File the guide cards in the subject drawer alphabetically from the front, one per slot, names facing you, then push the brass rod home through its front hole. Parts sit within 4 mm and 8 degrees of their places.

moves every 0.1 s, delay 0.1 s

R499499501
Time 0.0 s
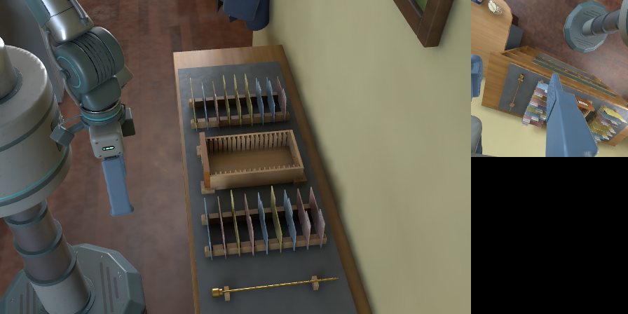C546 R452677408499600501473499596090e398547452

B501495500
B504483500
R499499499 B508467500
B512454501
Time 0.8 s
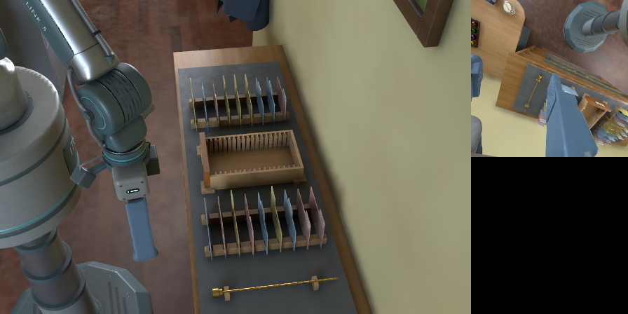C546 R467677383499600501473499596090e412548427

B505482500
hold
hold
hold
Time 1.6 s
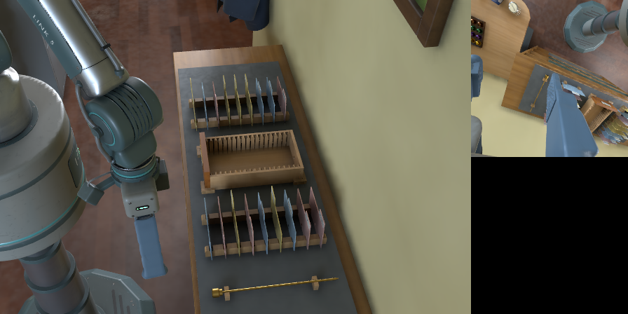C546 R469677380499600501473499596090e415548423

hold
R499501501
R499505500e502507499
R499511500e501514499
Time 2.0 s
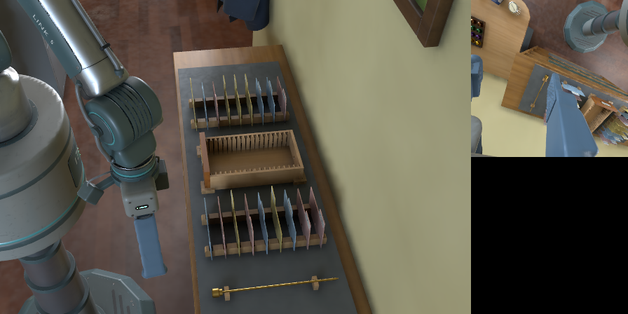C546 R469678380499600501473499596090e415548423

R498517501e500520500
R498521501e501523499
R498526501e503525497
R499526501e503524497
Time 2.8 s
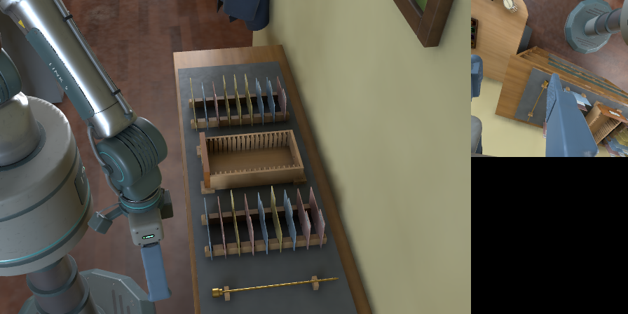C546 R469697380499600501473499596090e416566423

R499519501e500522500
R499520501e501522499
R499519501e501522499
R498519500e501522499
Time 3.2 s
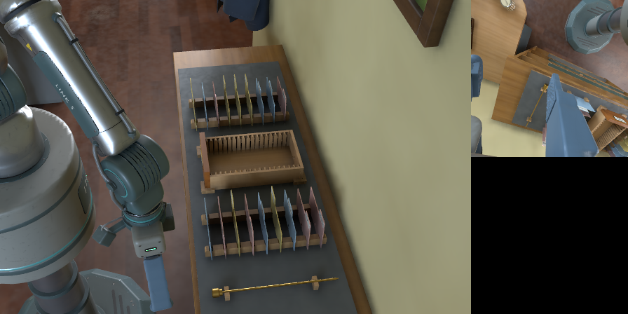C546 R469706380499600501473499596090e416575423

R498519500e500522499
R498521501e501522499
R499521501e502523499
R499520501e501522499
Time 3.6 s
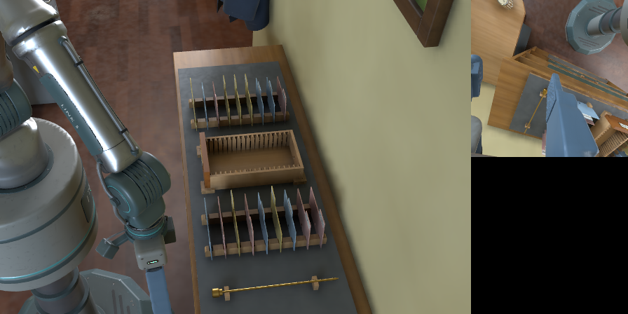C546 R469714380499600501473499596090e416584423

R499519501e501522499
R499519501e500521500
R499516501e499521501
R499511500e498517502
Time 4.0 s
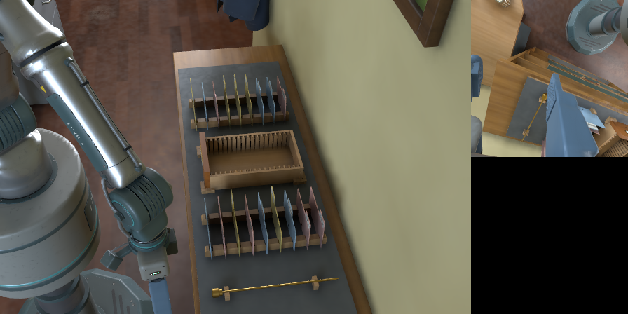C546 R469723380499600501473499596090e415593423

Re499510501
hold
R499499501
hold
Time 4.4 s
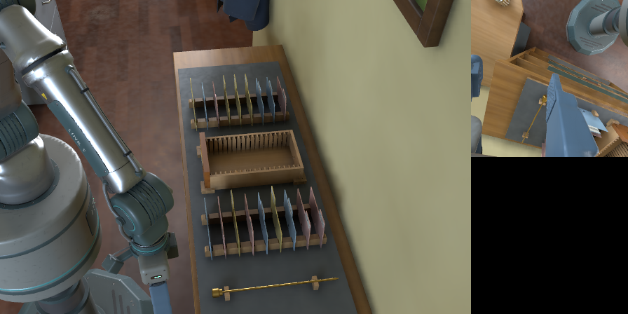C546 R469724379499600501473499596090e415595423

hold
R503499511500501499500
R507498524501501497500
R513497537501502495500
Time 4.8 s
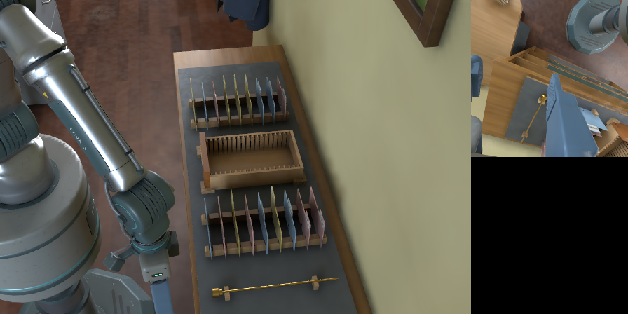C546 R471724384501600501474499597090e414594425

R516496545501502494500
R519496551501503494500
R520495554501503494500
R521495555502503494500
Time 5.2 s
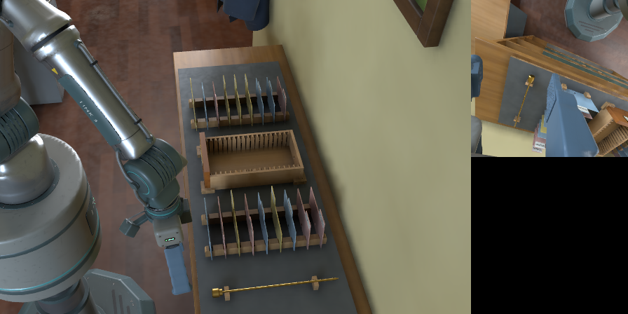C546 R478723404508600501478500598090e412591434

R521495556502502493500
R521495556502502493500
R520496556502502493500
R520497554502503494500
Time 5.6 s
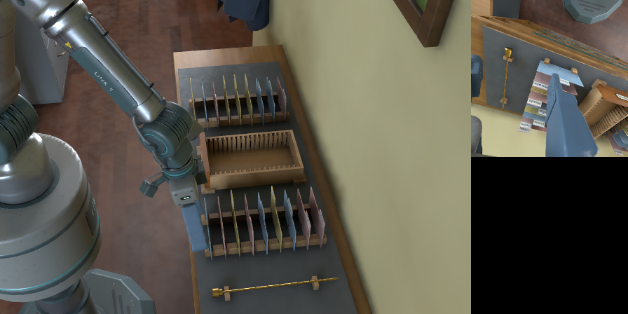C546 R487721426517599502481501598090e411590443

R519499552502503494500
R517500545502502494500
R513502535502501495500
R508503522
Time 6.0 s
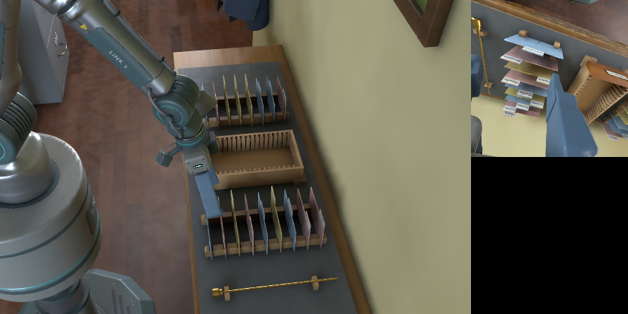C546 R494722446524597503485501599090e412590448

R504503512501500498500
R501501505
hold
hold
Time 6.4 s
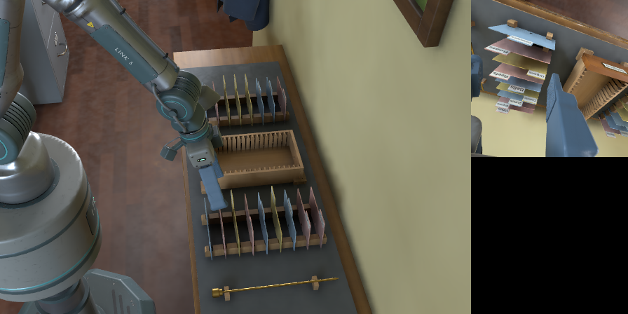C546 R495723447525597504485500599090e413590449

hold
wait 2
R498498500
hold
hold
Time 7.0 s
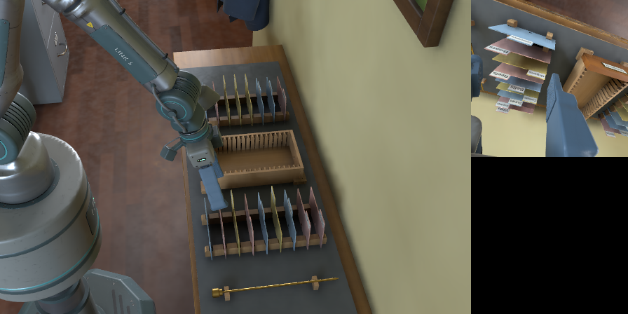C546 R494723447526597504485500599090e413590449

hold
R497498512
R496497525
R494495539
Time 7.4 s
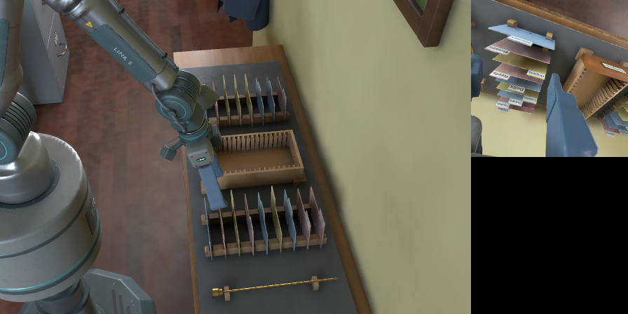C546 R494722450525597504485500599090e412590451

R492495548
R491494554
R491495557501500500500
R491495558
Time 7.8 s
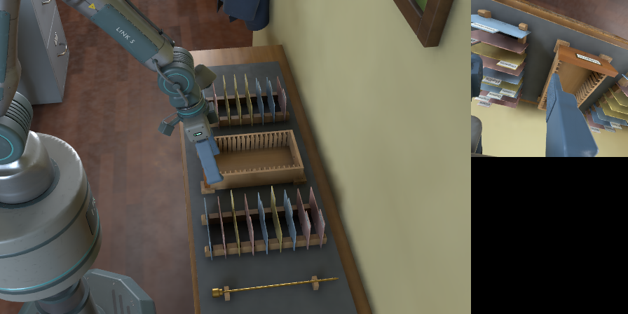C546 R491721470526597503485501599090e409589457

R491496559
R491496559
R491496558
R491496558
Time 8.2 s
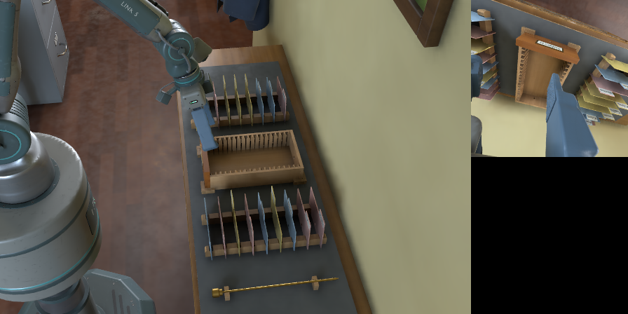C546 R488719493526597503485501599090e409590465

R491497558
R491498558
R491499558
R491500558
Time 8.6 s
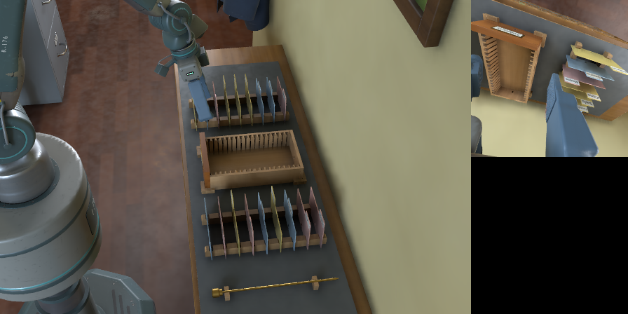C546 R484719517526597503485501599090e411592475

R491500558
R492502556
R492504553
R493505544
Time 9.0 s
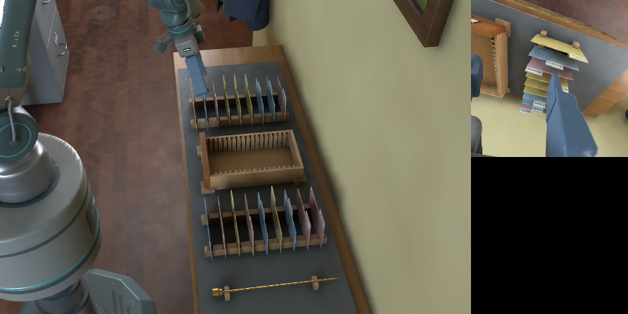C546 R480720543526597502485501599090e413597487

R494506533
R496505520
R498503511
hold
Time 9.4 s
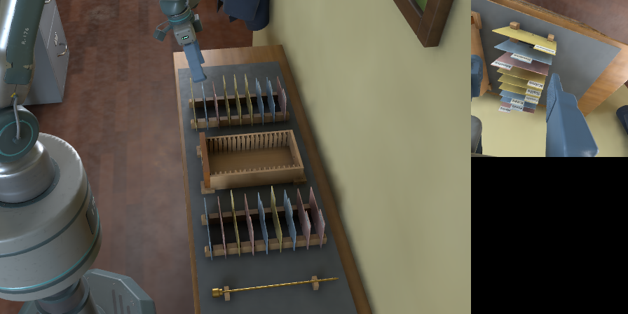C546 R478722553526597503485501599090e414600494

R499499500501500500500
hold
hold
hold
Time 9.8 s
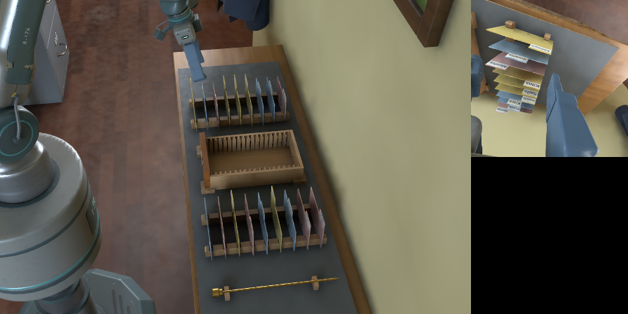C546 R478723554526597503485500599090e414600494

hold
R500498498
R500498497
hold
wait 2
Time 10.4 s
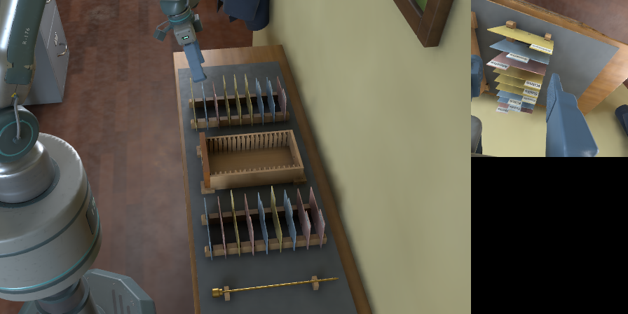C546 R478723554526597503485500599090e414600494

R505499489500496501460
R512499478499491501460
R520499464498487501460
R523500457498484502460
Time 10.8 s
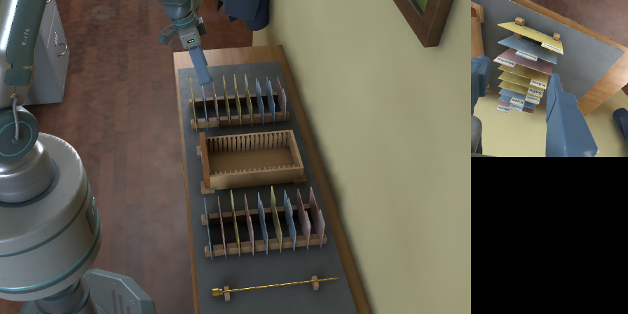C546 R483723546524597505474501597058e416599490

R526500452497483502460
R528500449497482502467
R529500448497482502500
R529500448497482502500
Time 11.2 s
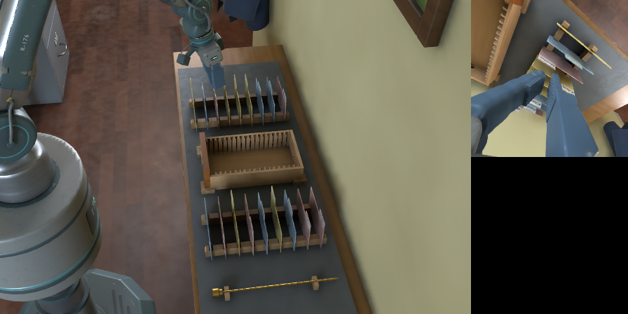C546 R495723526519598507451503587009e422598480

R528500448497482501500
R528499448497482501500
R528499448496483501500
R529500448496483502500
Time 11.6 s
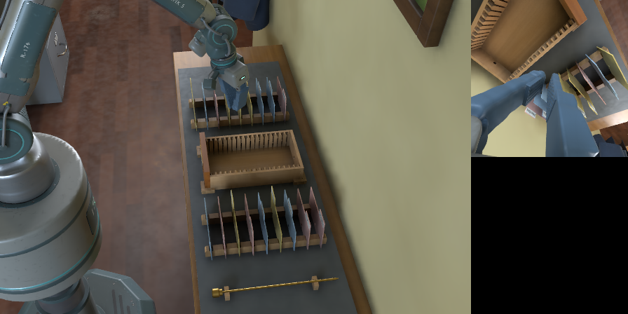C546 R507723506514599508431504572009e429599472

R529501448496482502500
R529501448497482501500
R528501448497482501500
R528501448496483502500
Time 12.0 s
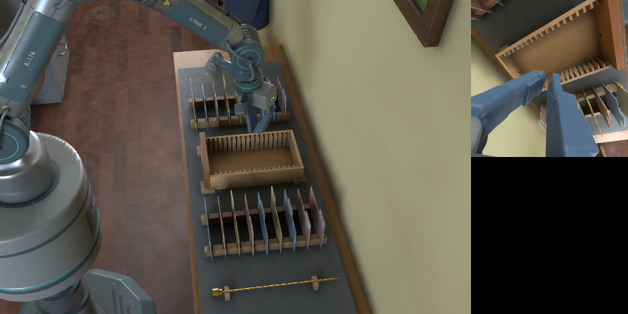C546 R521724482509599508413504549009e438603464

R528501449496483502500
R528501449496483501500
R528501449497482501500
R528502449497482501500
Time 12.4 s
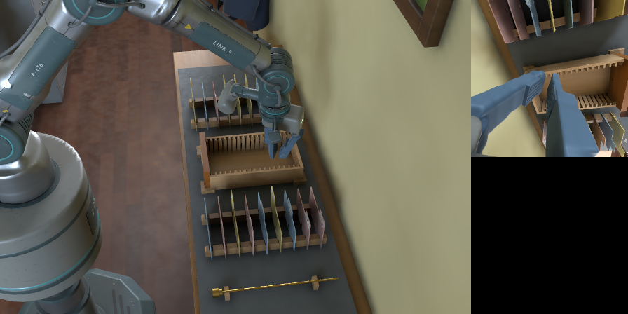C546 R532725464505600506404503529009e447610455

R528503449496483502500
R528504449496483502500
R528504450496483501500
R526505452497483501500
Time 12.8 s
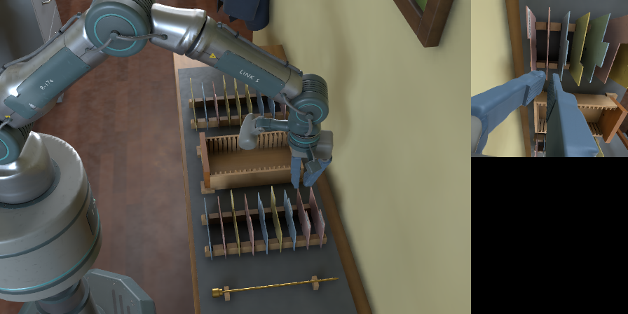C546 R545727443501600503400501504009e458621446

R521505461497485501500
R516506470497488501500
R510504482498493500500
R505502490499497499500
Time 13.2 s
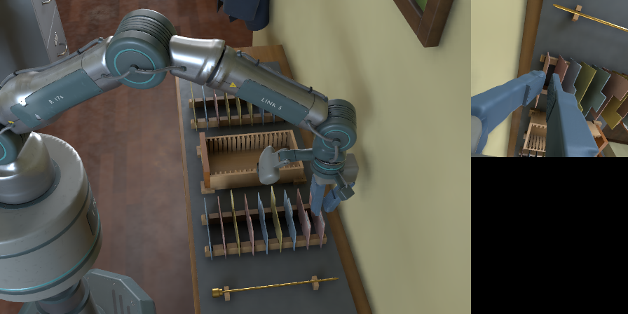C546 R553730429498600501401499486009e465631440

hold
hold
hold
R499499501
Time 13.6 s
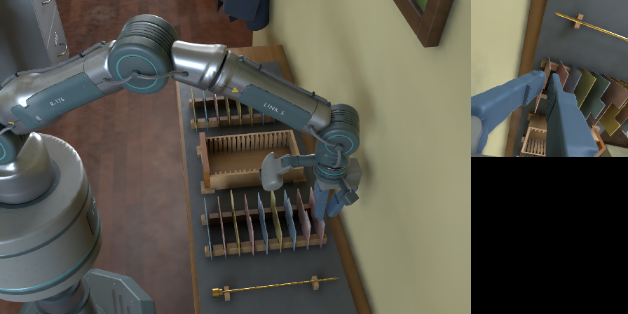C546 R553730428499600500401499485009e465631440

hold
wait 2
R498498503
hold
hold
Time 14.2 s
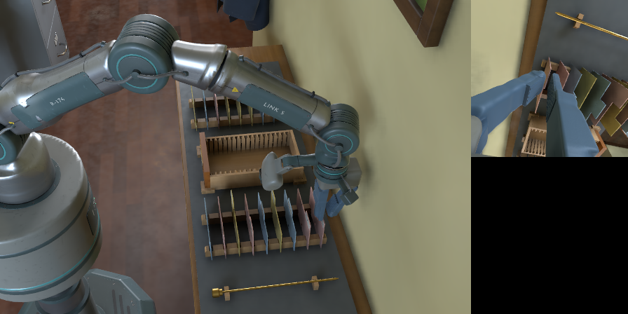C546 R553730429499600500401499485009e465631440

hold
R499510499500499501500
R499519498499499501500
R500522498
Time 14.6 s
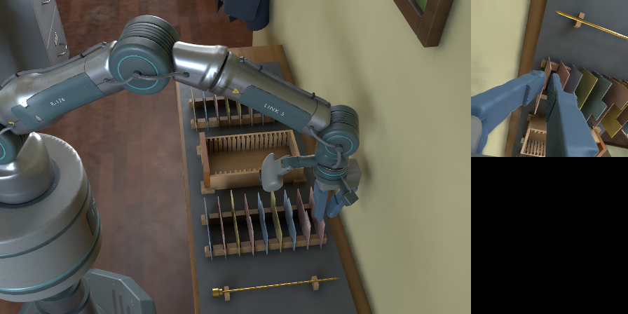C546 R553735428498600500401498485009e466634440

R502516500
R502510501
R503505502
hold
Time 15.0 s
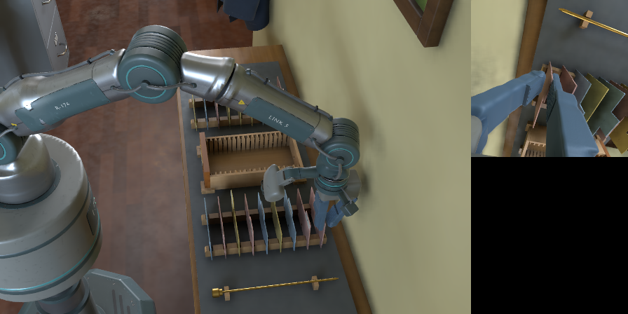C546 R555740429498600500401498485009e468637440

hold
R499498500
R499498500500500500491
hold
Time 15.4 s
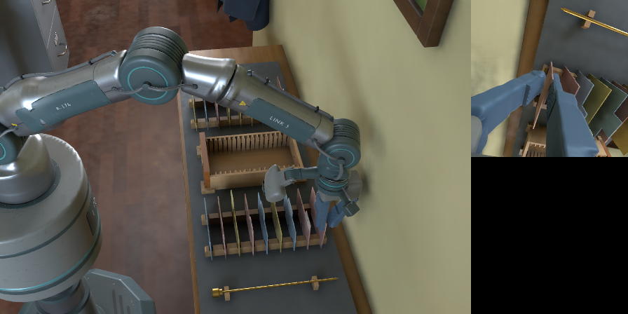C546 R555740428498600500401498485009e469637440

hold
hold
hold
hold
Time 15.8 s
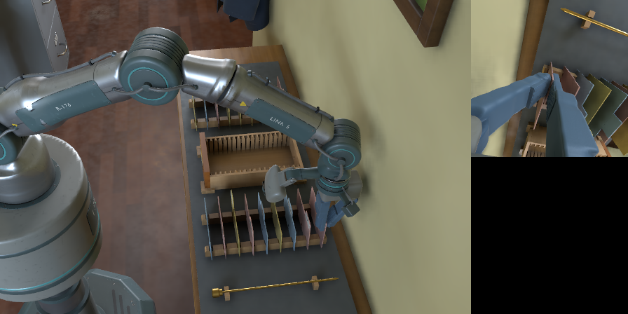C546 R555740428498600500401498485001e469638440

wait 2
R498485501
R498472503
R496464515
R494467529499500500500
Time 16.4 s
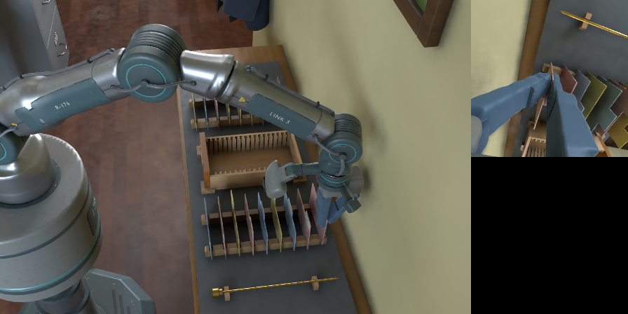C546 R555733429498600500401498485001e466633441

R492474542
R490481549499500500500
R489487552
R488489552499500500500
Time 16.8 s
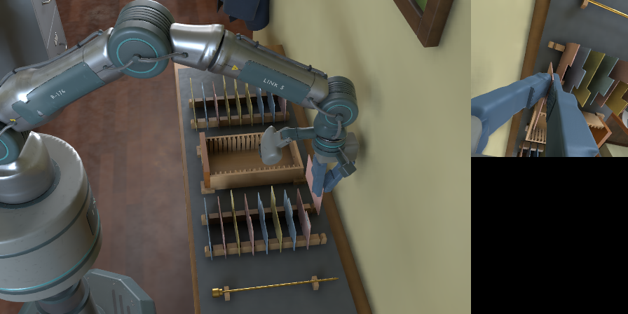C546 R551724446499600498401498485001e462626451

R487491552
R487493552
R487495550500500500500
R487498546
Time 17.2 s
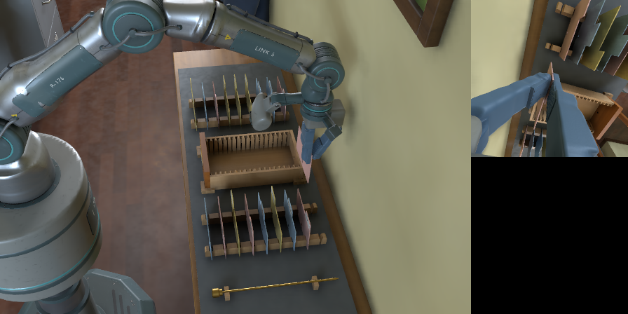C546 R547721467499600496401498485001e458622461

R490501537499500499500
R492504526
R495507513
R498506504
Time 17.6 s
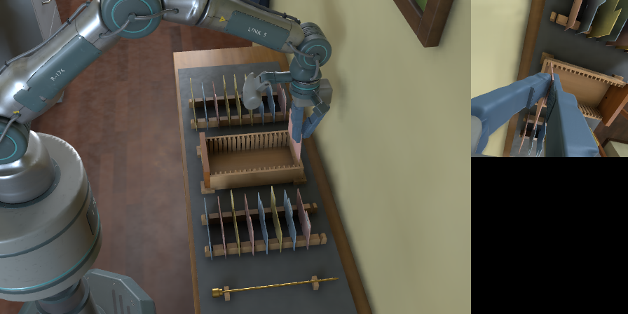C546 R543722481500600495401499485001e456621467

R499504500
hold
hold
hold
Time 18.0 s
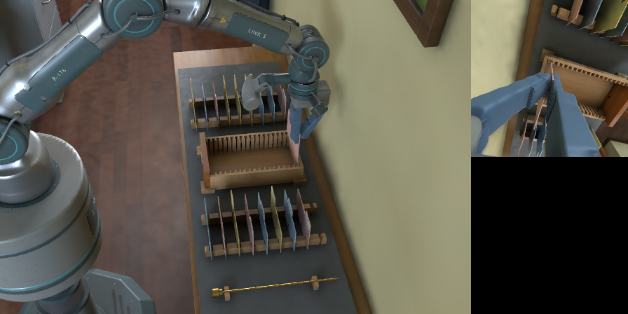C546 R543724481499600495401499485001e457621467

hold
hold
R499498499
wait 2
R499499500
hold
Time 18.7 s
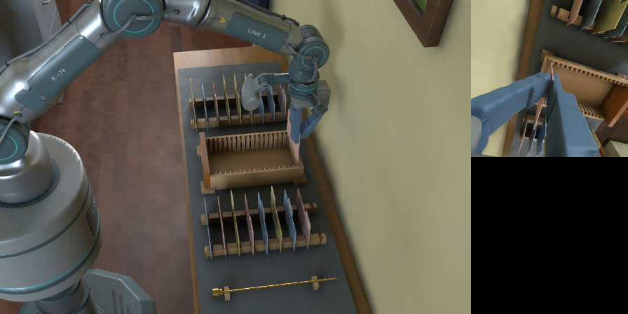C546 R543724481499600495401499485001e457621467

R499500500
R499503500
R499507500500501501500
R498507501
R498506502
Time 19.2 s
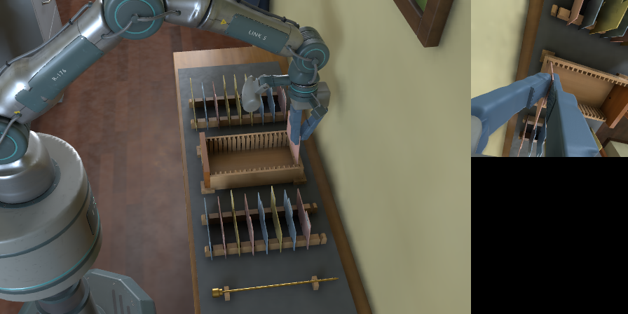C546 R543726481498600495401498486001e458623467

R499508501501500499500
R499514499502500500500
R499519497503500500500
R499521497503500500500
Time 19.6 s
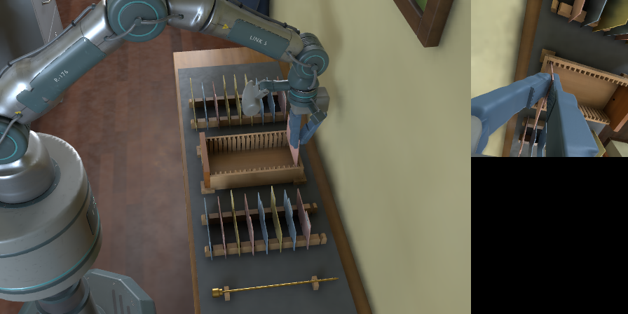C546 R543731481498600497401498486001e460625467

R499518498502500500500
R499513500
R499507501
hold
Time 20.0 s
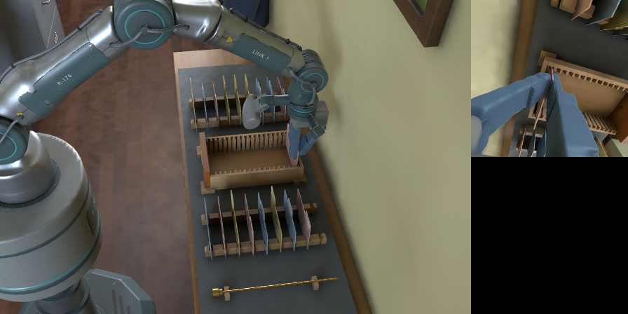C546 R543739481498600499401498486001e462627466

hold
R499499500500500500510
R499499500500500500503
R499497500
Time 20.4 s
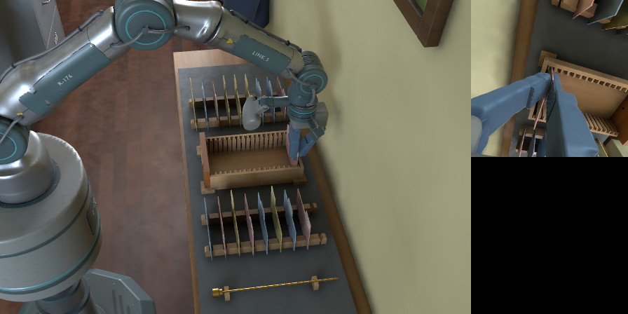C546 R543739481498600499401498486009e462627466

R498485500
R496472501
R486466511
R475470522
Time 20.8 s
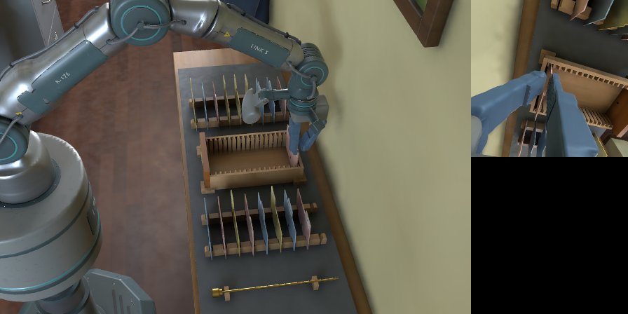C546 R540729483498600499401498486008e458622466

R466479532
R461488536
R458496538
R458498539
